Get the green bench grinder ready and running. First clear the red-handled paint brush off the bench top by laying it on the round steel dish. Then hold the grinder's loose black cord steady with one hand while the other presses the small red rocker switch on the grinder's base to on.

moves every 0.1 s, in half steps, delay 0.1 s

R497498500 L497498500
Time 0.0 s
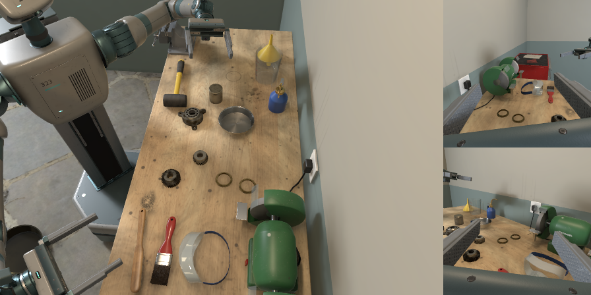C555 R427692318581507559558510419128e321729331 L492673470513507401402487486128e439707599

R497492500 L497492500
R497478500e503480500 L497478500e503480500
R497460500e503462500 L497460500e503462500
R496446502e502448501 L496446502e503446500
R496446502e502446501 L496446502e500444500
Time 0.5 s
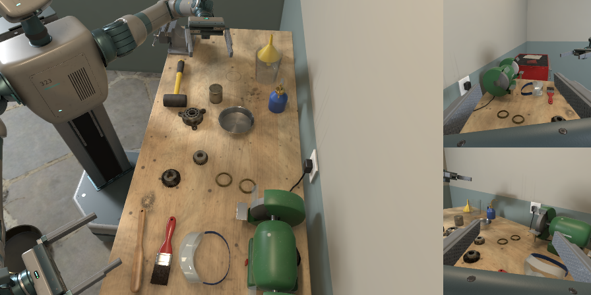C555 R427689318581507559558510419128e321726331 L492671470513507401402487486128e440705598

R496458502e502458501 L496458502e500456500
Re502474501
hold
hold
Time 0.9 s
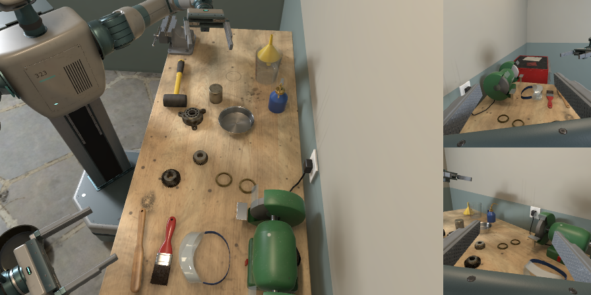C555 R427682318581507559558510419128e321719331 L491664470513507401402487486128e439697599

R499498502 L499496502
hold
hold
L505508481500500500460e525510487
L516520457500500500460e549524472
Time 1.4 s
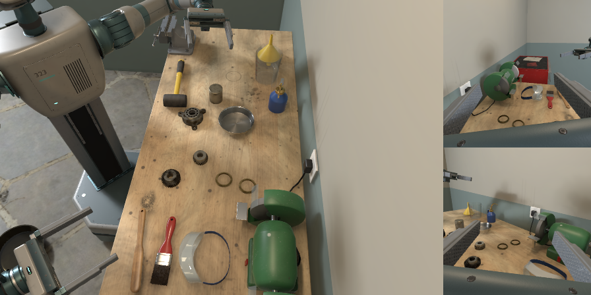C555 R427682318581507559558510419128e321719331 L492663470513507401402487486128e439697599

L529536426500500500460e577530456
L537546407500500500460e591528444
L536554391500500500460e599522438
L532554383501500498485e602498440
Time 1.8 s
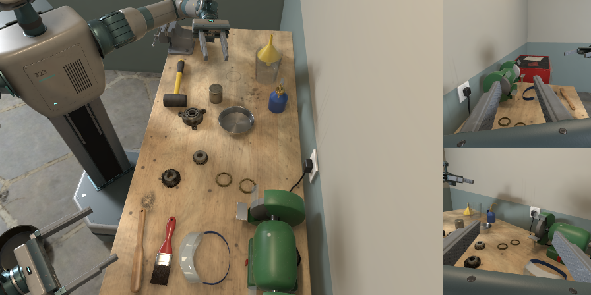C555 R427682318581507559558510419128e321719331 L497669458513507401402486486047e449702593

L525556380e603462446
L518556379e602440447
L506554388e594446444
L499548398e585470437
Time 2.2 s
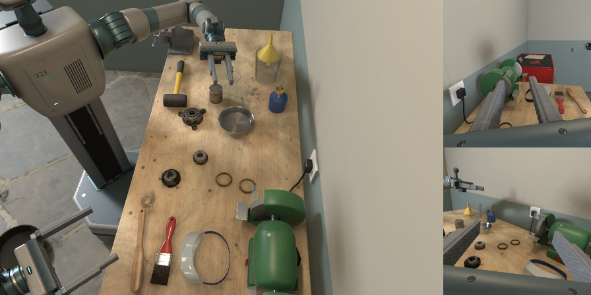C555 R427682318581507559558510419128e321719331 L502679438513507401402487486042e466699584

L493542411e573490432
L490536421e562504437
L487530432503500500500e552516436
L485528438e543530438
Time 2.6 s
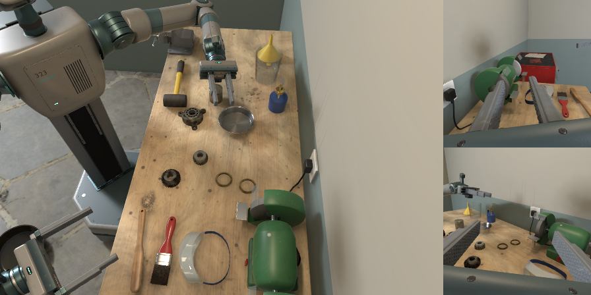C555 R427682318581507559558510419128e321719331 L502686423513507401402487486042e478696574

L484526439e537542433
L481526437503500500500e534552427
L476526433504500501500e530566419
L473528431506502499500e521584408
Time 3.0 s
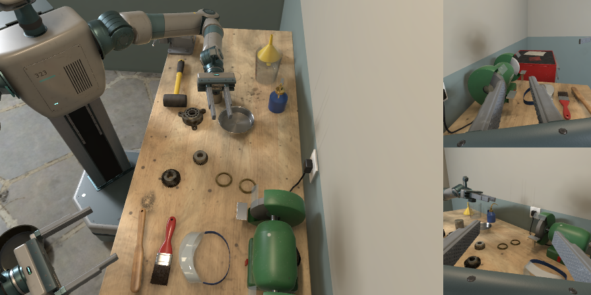C555 R427682318581507559558510419128e321719331 L500691413513509401402487486042e484702564

L463530423511504499500e519598388
L453536413520506498500e518602362
L441538403528510496500e527582341
L429542396534512496500e534556329
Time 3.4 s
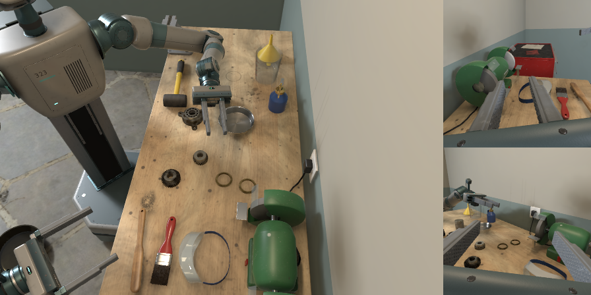C555 R427682318581507559558510419128e321719331 L495696400511515402402489487042e488717548

L419542396536512495500e536530323
L413546397539512495500
L411548403541512493500
L408554406542514495500
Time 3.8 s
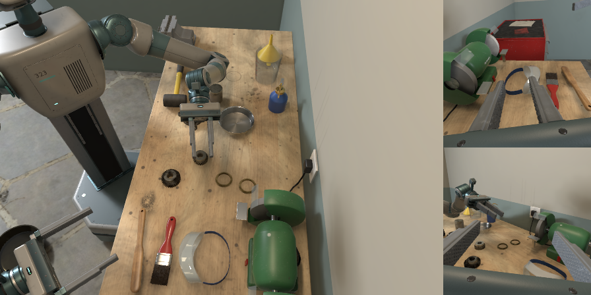C555 R427682318581507559558510419128e320719331 L483704382505535406401493492042e493725520

L409560412543514493500
L500498503500500500500
R499496504
R499498502
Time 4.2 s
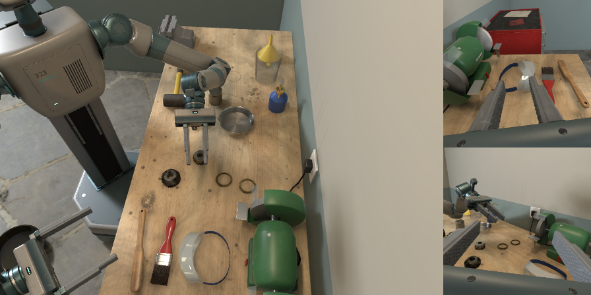C555 R427682318581507559558510419128e320719331 L480705379505539408400494493042e495725511

L498500499
hold
L498498503e504492501
Le517468513
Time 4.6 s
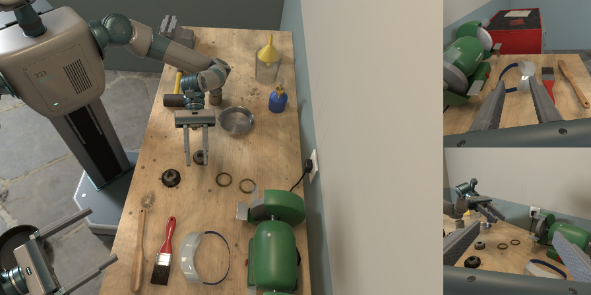C555 R427682318581507559558510419128e320719331 L480706379505539408400494493042e495725510

Le530444523
Le536426528
Le536422525
Le534420524
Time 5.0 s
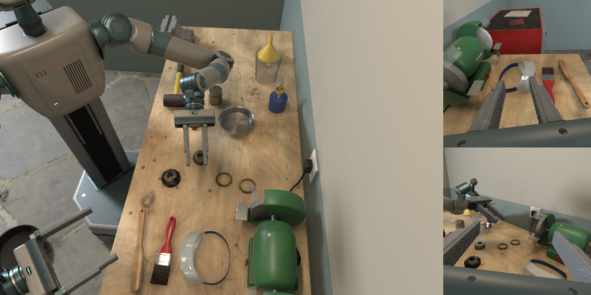C555 R427682318581507559558510419128e320719331 L480706379505539408400494492042e498718513

Le531422522
Le528424516
Le525428514
Le521432512
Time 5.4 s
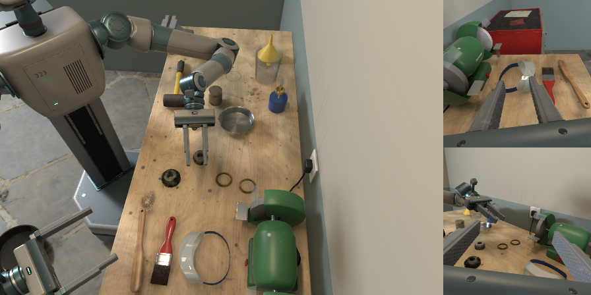C555 R427682318581507559558510419128e320719331 L480706379505539408400494492042e503706517

Le517438508
hold
hold
hold
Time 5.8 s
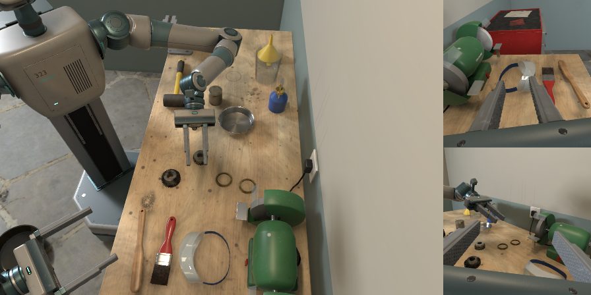C555 R427682318581507559558510419128e320719331 L480706379505539408400494492042e506696519

hold
L497500498
L487508485507502498500
L474520465515506497500
L460534441525508497500e511494392
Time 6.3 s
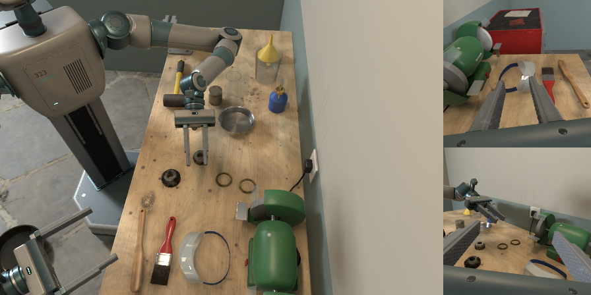C555 R427682318581507559558510419128e320719331 L479706378505540408400494493042e506695518

L446548423535510497500e508492359
L441556413541512496500e501486339
L436560413545514494500e492484331
L438562417543514493500e482480337
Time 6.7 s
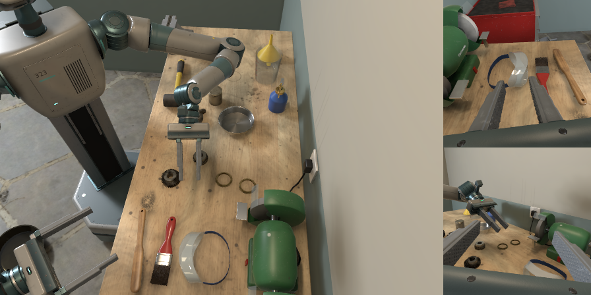C555 R427682318581507559558510419128e320719331 L473713367501554416400497497042e508694499

L440564421543514493500
L442570422541512493500
L443576423539512495500
L446580425536512495500
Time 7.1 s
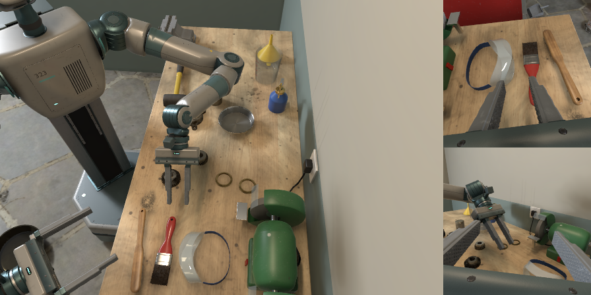C555 R427682318581507559558510419128e320719331 L463724353496573432400499505042e505691473

L450578434535510497500
L461566449529508495500
L471550465522506497500
L485530481512504497500
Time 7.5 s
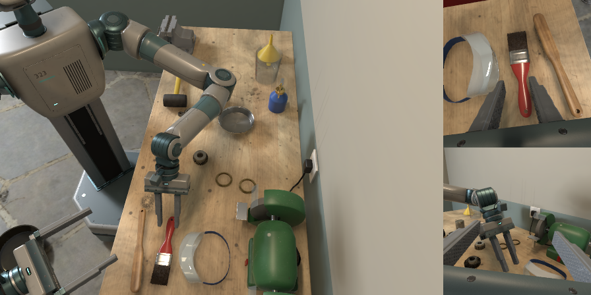C555 R427682318581507559558510419128e320719331 L456736342494584447401499510042e496691452

hold
hold
hold
hold
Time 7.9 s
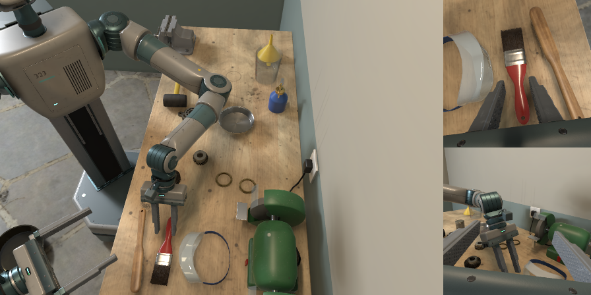C555 R427682318581507559558510419128e320719331 L453741338494588454401500513042e493691446

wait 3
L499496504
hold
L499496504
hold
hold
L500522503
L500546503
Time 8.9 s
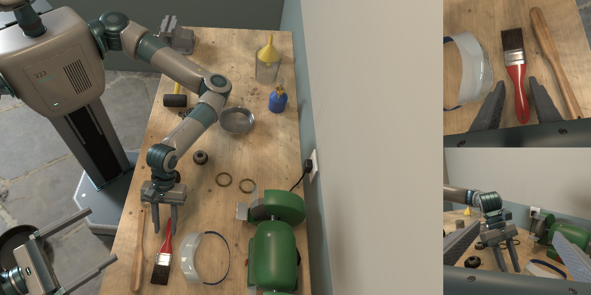C555 R427682318581507559558510419128e320719331 L453741338494588453401500512042e493691447

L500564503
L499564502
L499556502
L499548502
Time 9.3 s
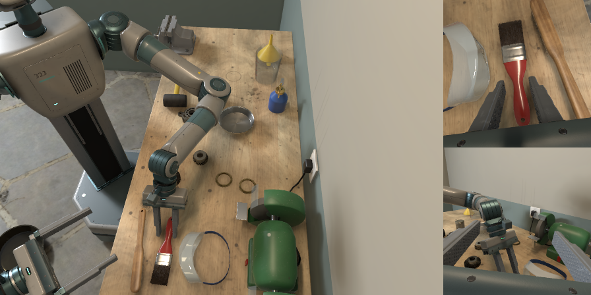C555 R427682318581507559558510419128e320719331 L453749338494588454401500513042e493696447

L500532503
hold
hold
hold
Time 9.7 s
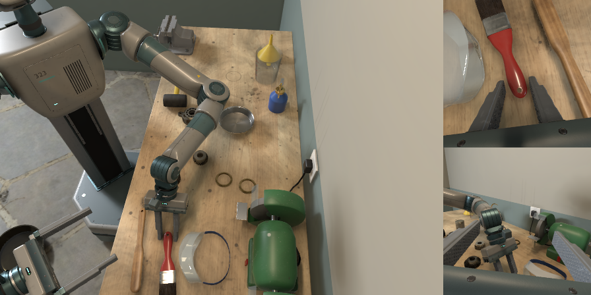C555 R427682318581507559558510419128e320719331 L453756338494588453401500513042e492700448

hold
L499476504
L500458500500498500500
L501446483500490500500
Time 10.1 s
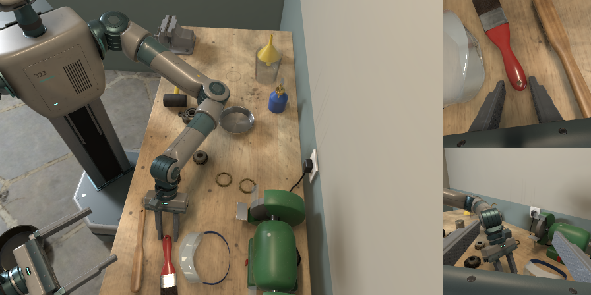C555 R427682318581507559558510419128e320719331 L453755338494588453401500512042e492700448

L501452460500482500500
L501470437500472500500
L500484424500468500500
L503500431500468500500
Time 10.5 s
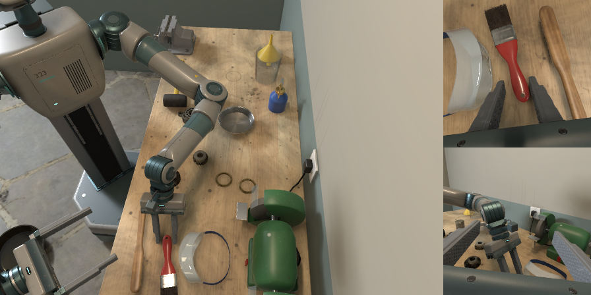C555 R427682318581507559558510419128e320719331 L454748331499588453400500502042e490695443

L502510446498472499500
L503522467498482499500
L501532483
L502538494
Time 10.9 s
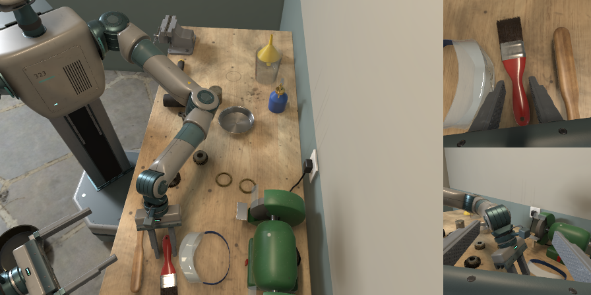C555 R427682318581507559558510419128e320719331 L454750322506589454401500488042e483695433

L501538498
L502526501
hold
hold
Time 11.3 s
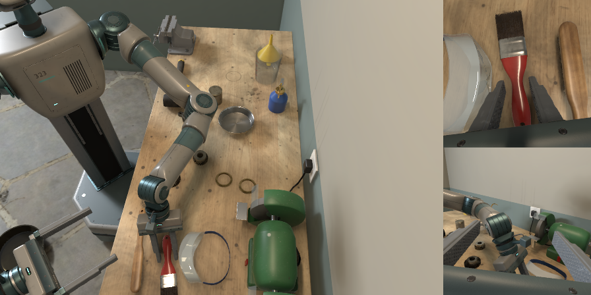C555 R427682318581507559558510419128e320719331 L454756322506588454401500487042e481699433

hold
hold
L500498503500500500460
L500498503500500500460
L500498503500500500476
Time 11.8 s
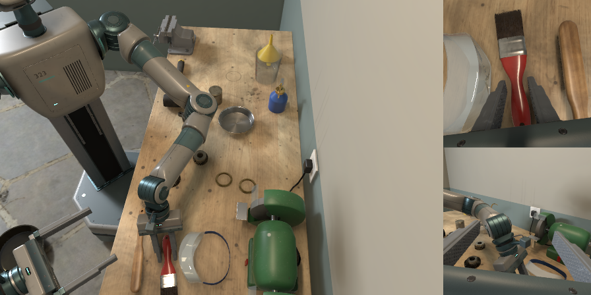C555 R427682318581507559558510419128e320719331 L454756322506588454401500487024e481699433

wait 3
L499484504e501488496
L499460504e503474492
L499426504
L502394507
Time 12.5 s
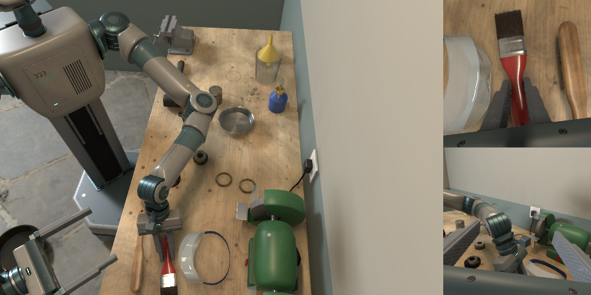C555 R427682318581507559558510419128e320719331 L454755322506588454401500487023e481698433

L510380523
L522382550
L533408581500502500500
L545440608500504500500
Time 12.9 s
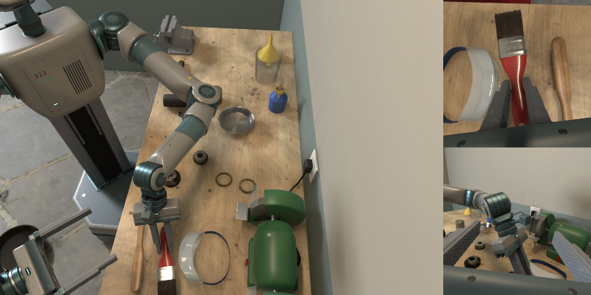C555 R426682318581507559558510419128e320719331 L455738324506588453401500487023e485688434

L551468623
L556486630502504501500
L557496633502504501500
L555500634502506501500
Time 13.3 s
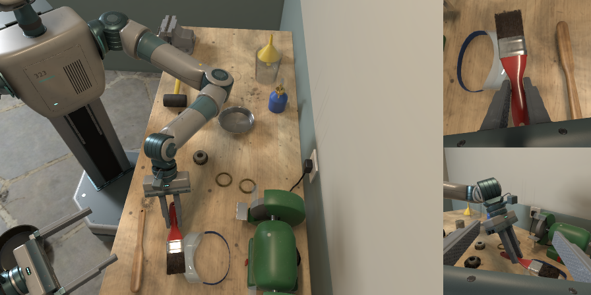C555 R427682318581507559558510419128e320719331 L463730342506588453401500489023e496685449

L555500634
L555502634502506501500e549496636
L557502635
L557502635502504501500
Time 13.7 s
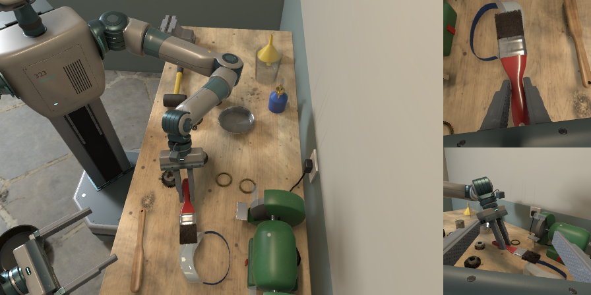C555 R427682318581507559558510419128e320719331 L472730363504588453400500492023e505686471

L555502634500504500500
L555504634500504500500
L554506633500504500500
L555504631502504501500
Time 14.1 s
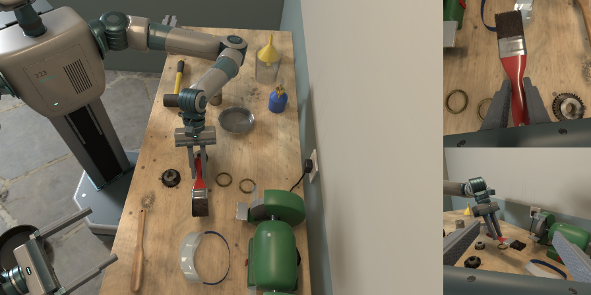C555 R427682318581507559558510419128e320719331 L481730385503588453400500494023e510685495

L555504631502504501500
L555504631502504501500
L555506631500504500500
L554506633501506498500
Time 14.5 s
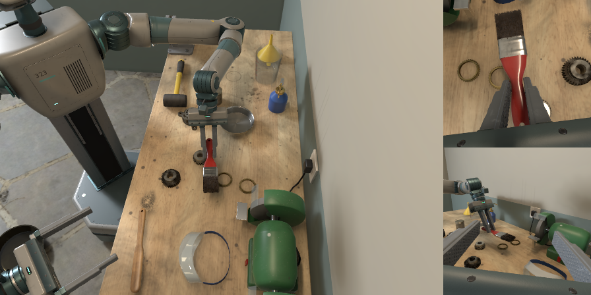C555 R427682318581507559558510419128e320719331 L490731406501588453400500496023e509682520

L552506632
L552506632500506500500
L553506630
L553508630500504500500
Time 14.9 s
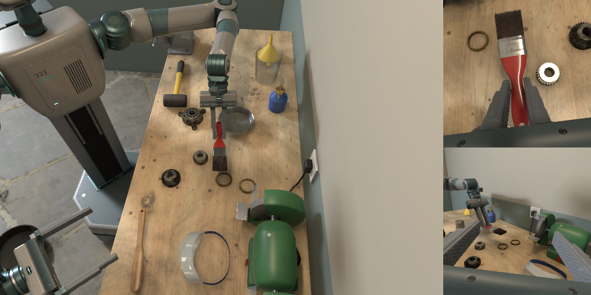C555 R427682318581507559558510419128e320719331 L498733428500588453400500499023e502677545

L553508630500504500500
L553508630501504498500
L553506627500504500500
L551506620500504500500e441458573
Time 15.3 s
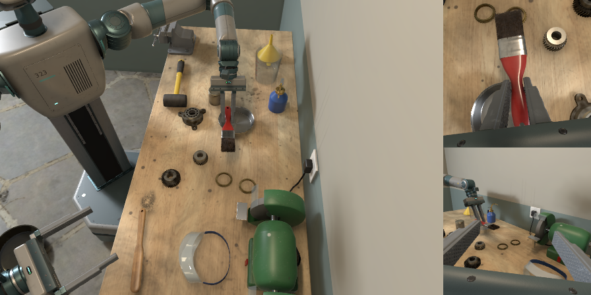C555 R427682318581507559558510419128e320719331 L507735449499588453400500502023e491668565

L543506604500504500500e449472559
L533504581
L520502553
L509500527
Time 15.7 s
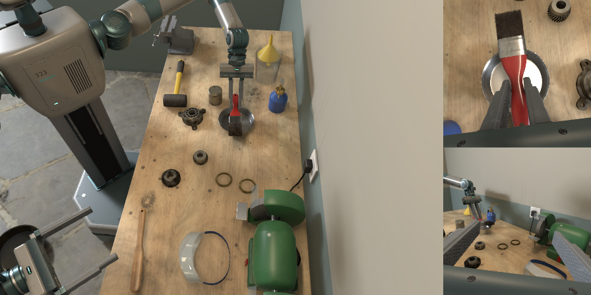C555 R427682318581507559558510419128e321719331 L515736467498588453400500504023e481662576

L501498511
hold
hold
hold
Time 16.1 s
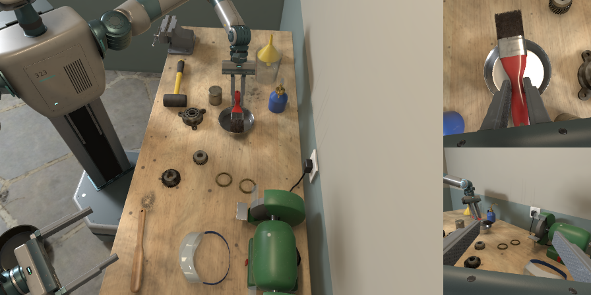C555 R427682318581507559558510419128e321719331 L516736471498588453400500504023e479661577

hold
hold
L494498498
hold
hold
L496496499
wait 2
L497518498
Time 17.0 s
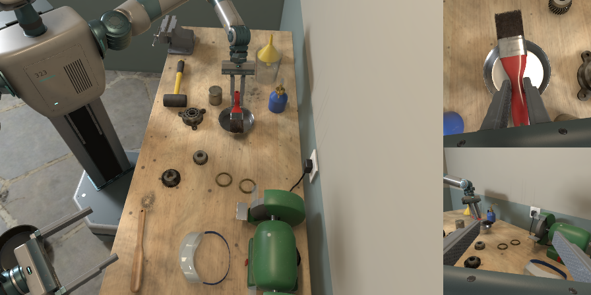C555 R427682318581507559558510419128e321719331 L516736470498588453400500504023e479661577

L497540498
L497554498
L498550499
L497532500
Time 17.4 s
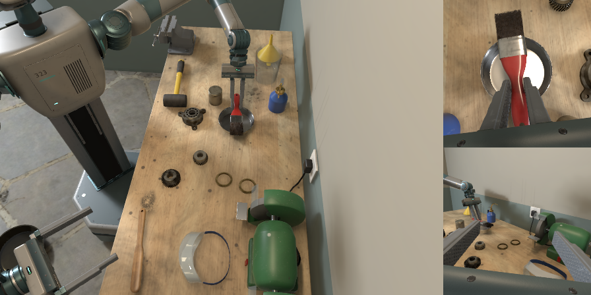C555 R427682318581507559558510419128e321719331 L516741470498588453400500504023e481662576

L497516500500500500523
hold
hold
hold
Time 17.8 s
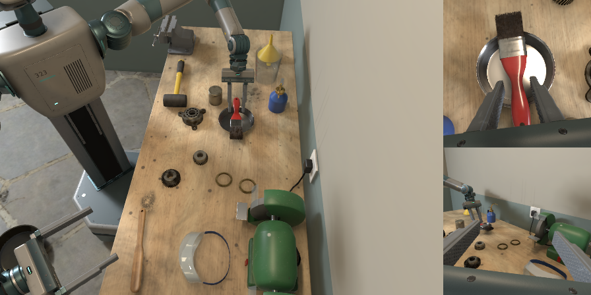C555 R427682318581507559558510419128e321719331 L516746470497588453400500505046e481662575

hold
hold
R512508501499504504460 L497470500
R530520501498510509460 L501446496500498500496
R550536501496516515460 L510426477498490499500
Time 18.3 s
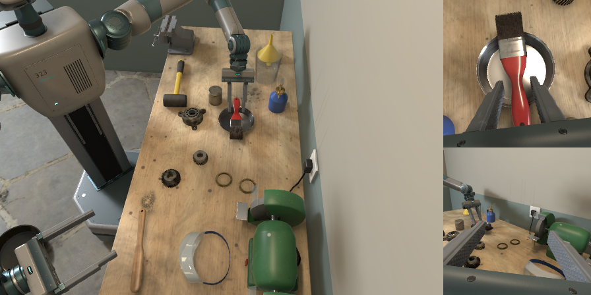C555 R428683318581508558557510419095e321719331 L516744470497588453400499505045e481662575

R564546502494520518460 L522428456497480498500
R576554500494524521460 L534448430496468495500
R582558498493526522460 L544470410495458494500
R588562497492528524469 L549486398494452495500
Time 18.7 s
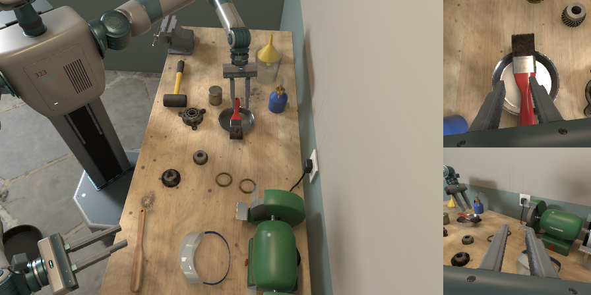C555 R439690319585518549547513413016e323719332 L520734463504588452400501493042e483663574

R588562497492528524500 L552492394492450494500
R587562499490528525500 L554494395492450494500
R586562501492528527500 L554496395492450494500
R584562499492530527500 L554494395492450494500e559548391
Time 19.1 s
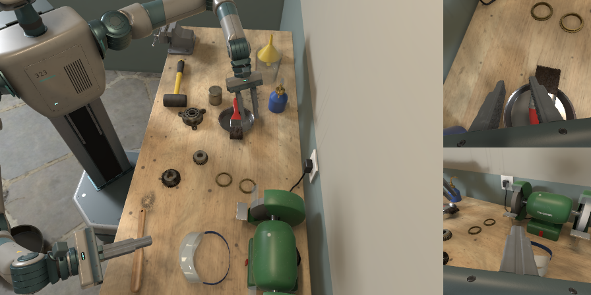C555 R454701318588532534531514406000e327719332 L529733446520586453406503466042e492669562

R587562499493530525500 L554494395493448492500e557542385
R585562498492530524500 L553494396493448492500e553542374
R585562498492530524500 L554494398493448492500
R584562499490528525500 L553494399493450492500
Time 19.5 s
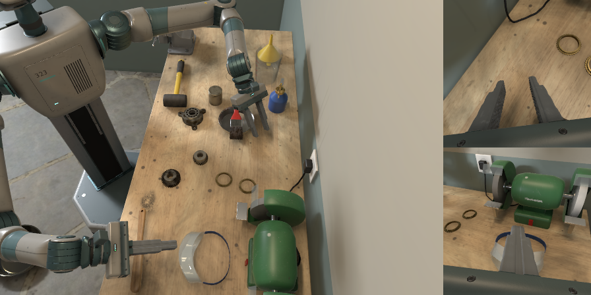C555 R469712318587546518514513402000e336716333 L538733429535583457420504441042e502677545

R584562499492528527500 L553496399493450492500
R584560499492528527500e598478528 L552496401493450492500
R581560500492530527500e603478534 L552496401493448492500
R580558499492530524500 L552494401493448492500
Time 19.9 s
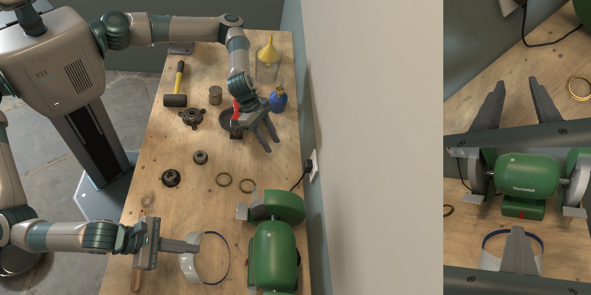C555 R483722318581559503497510401000e349713335 L548733412548581466439503421042e508683523

R576556500492528524500 L549494401495450494500
R568552500493526522500 L545496406495452494500
R560546501494522521500 L542496413495456494500
R548536500495518516500 L533496432495464494500
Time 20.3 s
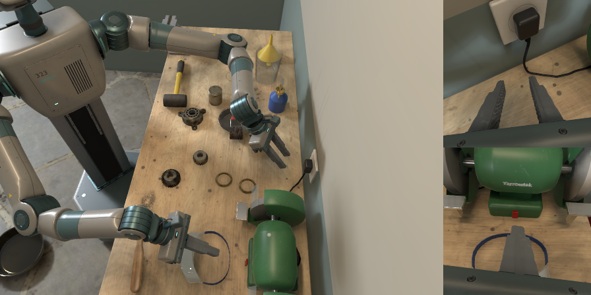C555 R494731318573568491483505402000e365709342 L556732398557579477461502408042e510688499

R534526501496514512500 L524496453496474495500
R519514502 L512496474498484496500e492494445
Le496492469
hold
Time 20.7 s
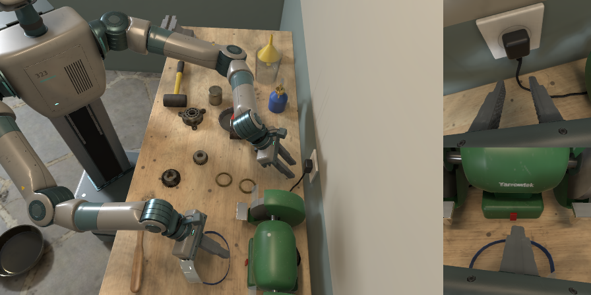C555 R502736318566573483474501403000e375705347 L561732389563577486478500402042e508689483

L497498500500500500500
hold
hold
hold
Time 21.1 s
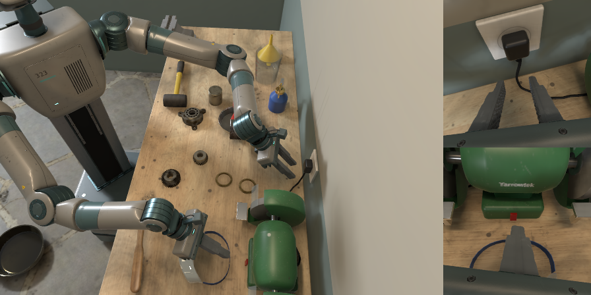C555 R502736318566573482474500404000e376705348 L561732388563577487478500402042e508688482

hold
R493494502
hold
hold
hold
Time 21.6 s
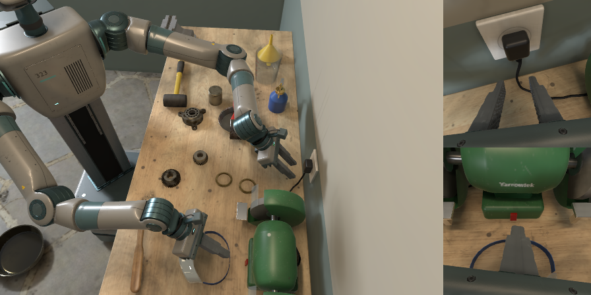C555 R502736319566573482474500404000e375705348 L561732388563577486478500402042e508688482

hold
R506516499 L511514496
R516536499 L523530493
R528558499 L534546489
R534568499499498502500 L538548487
